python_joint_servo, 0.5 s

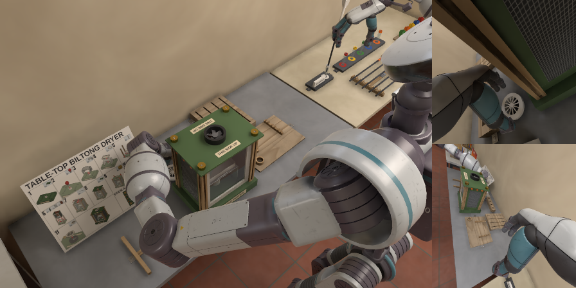R joints 126 102 -109 115 108 -69 -33, 452 -519 435, -1 0 -100, 70 71 0, 88, tips 21 4 153, 34 112 155, 9 112 155. L joints 52 37 -57 72 90 -59 -79, 707 193 27, 15 0 -99, 1 100 0, 90, tips 21 -3 153, 33 -113 155, 9 -114 154. Torso joints 564. Base. Camera -126 678 1241, 50 -43 -75, -66 -75 0
right.servo_j([2.197, 1.773, -1.902, 2.004, 1.892, -1.201, -0.579])
right.gripper.move(0.088)
right.move_thumb(0.021, 0.004, 0.153)
right.move_index(0.034, 0.112, 0.155)
right.move_middle(0.009, 0.112, 0.155)
left.servo_j([0.900, 0.650, -0.999, 1.252, 1.576, -1.036, -1.375])
left.gripper.move(0.090)
left.move_thumb(0.021, -0.003, 0.153)
left.move_index(0.033, -0.113, 0.155)
left.move_middle(0.009, -0.114, 0.154)
torso.move(0.564)
base.move(0.000, 0.000, 0.000)

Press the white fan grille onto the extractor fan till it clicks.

right.move_middle(0.009, 0.111, 0.155)
left.servo_j([0.873, 0.605, -0.992, 1.161, 1.577, -1.010, -1.452])
left.move_thumb(0.021, -0.003, 0.154)
left.move_middle(0.009, -0.113, 0.154)
